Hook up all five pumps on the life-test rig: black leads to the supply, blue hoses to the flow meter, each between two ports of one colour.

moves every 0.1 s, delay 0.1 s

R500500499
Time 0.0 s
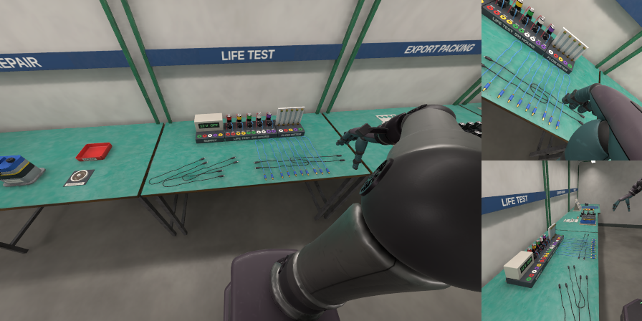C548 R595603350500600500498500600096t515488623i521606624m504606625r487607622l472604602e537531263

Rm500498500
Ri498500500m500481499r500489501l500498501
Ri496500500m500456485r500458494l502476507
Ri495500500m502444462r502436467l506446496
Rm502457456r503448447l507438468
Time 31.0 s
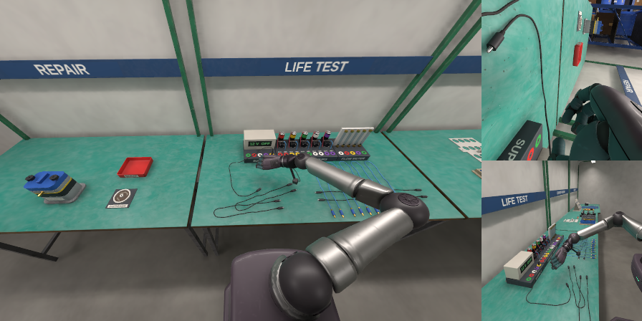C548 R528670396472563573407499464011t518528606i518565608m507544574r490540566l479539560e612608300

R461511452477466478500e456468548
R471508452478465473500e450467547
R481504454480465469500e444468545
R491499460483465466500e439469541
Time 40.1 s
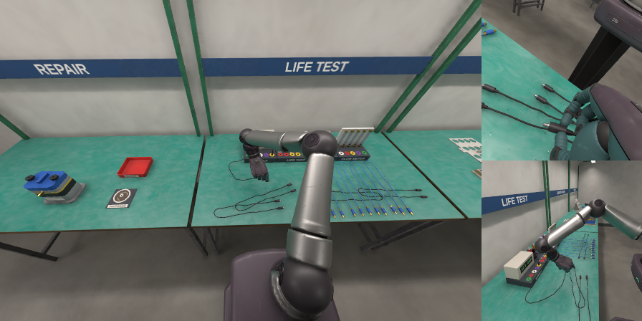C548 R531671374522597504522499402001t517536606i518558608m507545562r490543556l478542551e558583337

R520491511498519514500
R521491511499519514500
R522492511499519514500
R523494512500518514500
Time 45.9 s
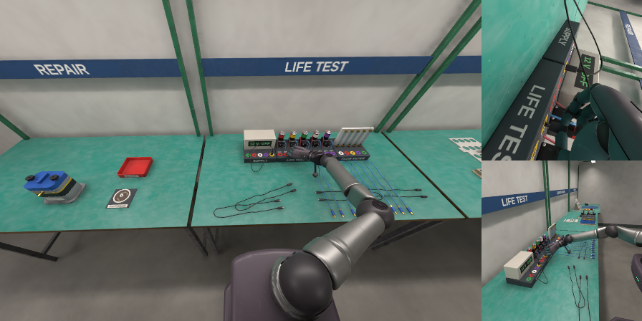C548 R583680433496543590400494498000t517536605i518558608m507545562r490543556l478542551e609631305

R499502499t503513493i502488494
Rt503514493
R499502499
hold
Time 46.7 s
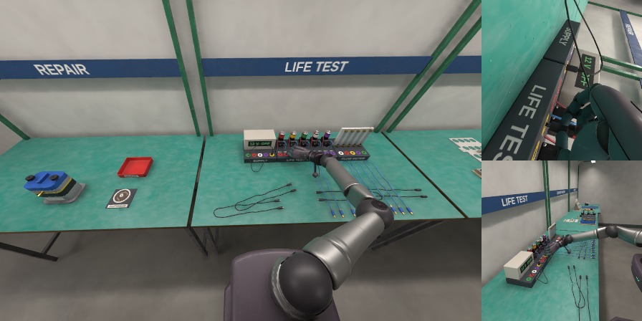C548 R583681433496543590400494498000t517537605i518558608m507545563r490543556l478542551e609631305

R502509499i506475481
R502511500m500500499
R503512501
R505511499
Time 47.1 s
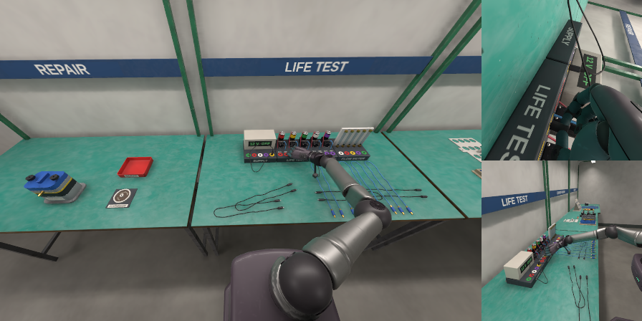C548 R584682433496543590400493498000t517538605i518559608m507545563r490543556l478542551e609632306

R508511497
R506512494e501509495
R503512492t505524482i506474480l500500499e503511492
R499512495e501512494
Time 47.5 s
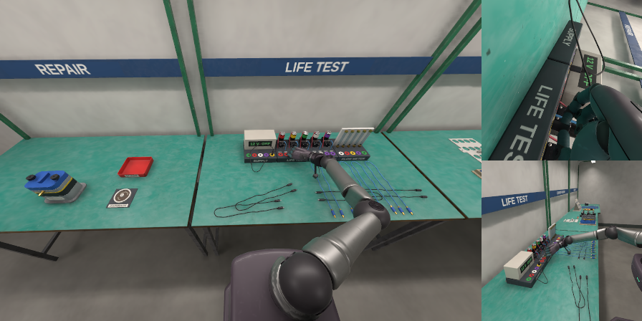C548 R585683433495543590400493498000t515539605i518560608m507545562r490543556l478542551e609633306

R498511499499500499500e498512499
R501511502
R504511504
R508510502
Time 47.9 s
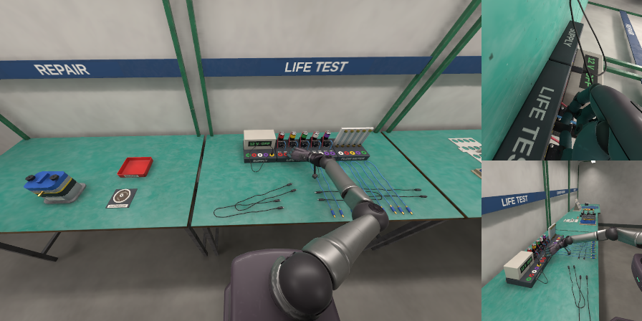C548 R584684433495543590400493498000t513540604i518560608m507545562r490543556l478542550e609636305

R509509498
R504504496
R497500495t507517489i505478487
R496498496t502506496i501491496
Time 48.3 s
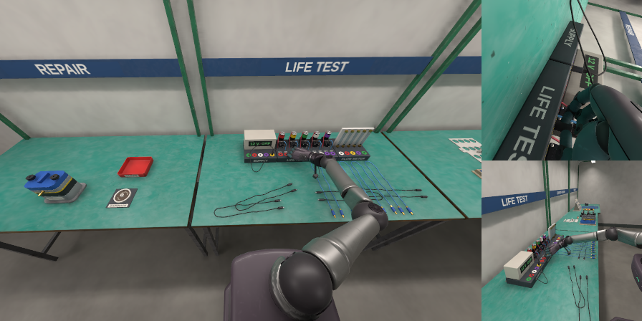C548 R585683433495544590400493498000t513540604i518561608m507545562r490543556l478542550e609636305

R496498496t500499499i500501500
Rt500497499i500503500
Rt500496499i500506499
Rt502491501i499507499m500499505r500498504l500498504
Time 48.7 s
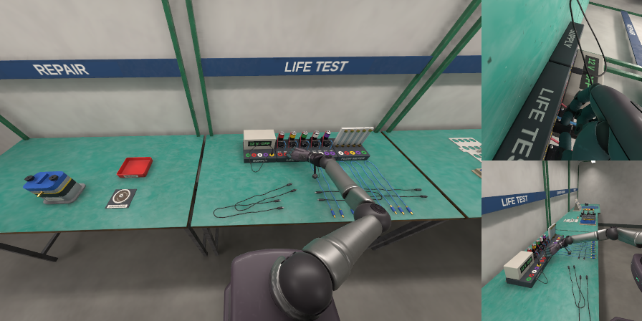C548 R583683432496544590400494498002t513537604i518562608m507545562r490543556l478542550e609635303

Rt503491502i499503500m500499506r500499504l500499503
Rt504494502m500500506r500498507l501498506
Ri500498500m500500506l500499502
R499498499m500500506r500500504l501498503
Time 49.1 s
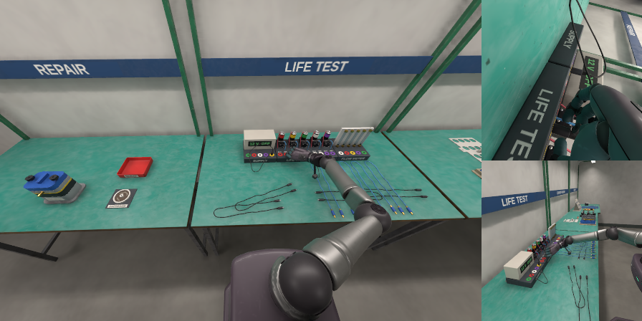C548 R583683432496544590400494498012t516528606i517566608m507544568r490541561l478540555e609635303

R498496499r500500502l501499503
R497491500r500500502
R497486500l500500502
R498486500r500500502
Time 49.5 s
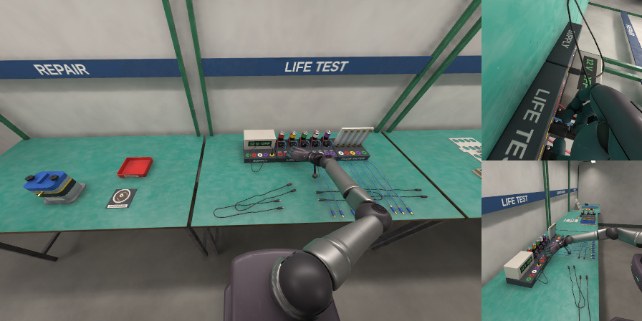C548 R583682432496544590400494498011t517528606i517566608m507544574r490541565l479539558e610634303

R499490499
R499494499
hold
hold
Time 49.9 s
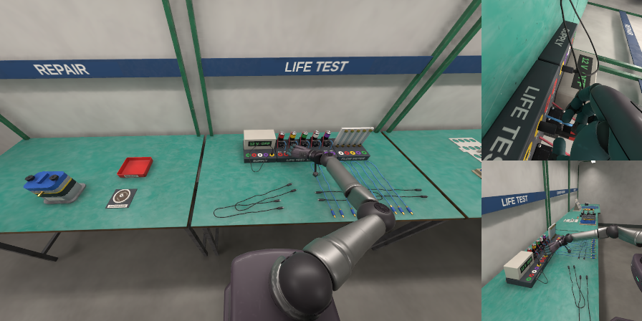C548 R582678432496544590400494498011t517528606i517566608m507544574r490541566l479539559e610632303

hold
R499496490
R499492480
R500486469
R501481461
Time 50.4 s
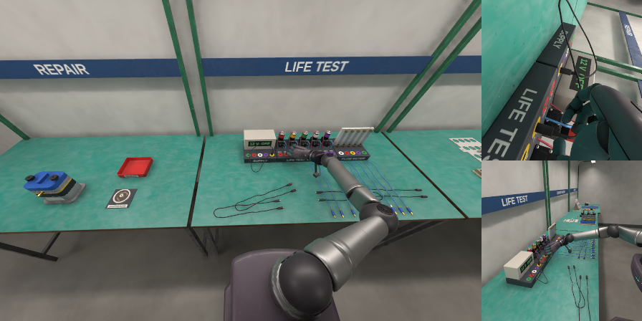C548 R582677429496544590400494498011t517528606i517566608m507544574r490541566l479539559e612631300

R501476457
R501472456e517487457
R500470458
R500471463
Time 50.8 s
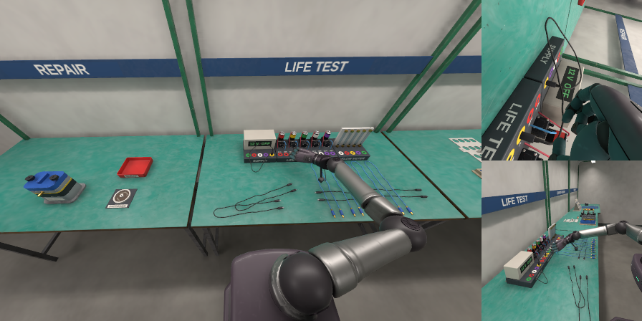C548 R582670416496544590400494498011t517528606i517566608m507544574r490541566l479539559e618625286

R500479475
hold
R499497496
hold
